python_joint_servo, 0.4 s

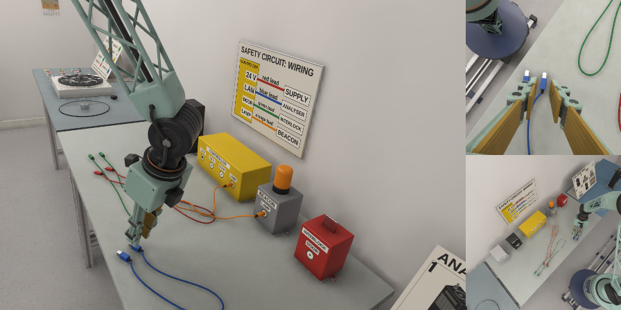R joints 60 32 120 16 45 -158, 363 -450 67, 3 32 -95, 100 -8 1, 26. Torso joints 49. Base. Camera -106 -872 626, 82 34 -46, 43 -90 11
arm.servo_j([1.049, 0.567, 2.089, 0.272, 0.778, -2.765])
arm.gripper.move(0.026)
torso.move(0.049)
base.move(0.000, 0.000, 0.000)

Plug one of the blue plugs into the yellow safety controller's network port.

arm.servo_j([1.045, 0.589, 2.092, 0.273, 0.756, -2.774])
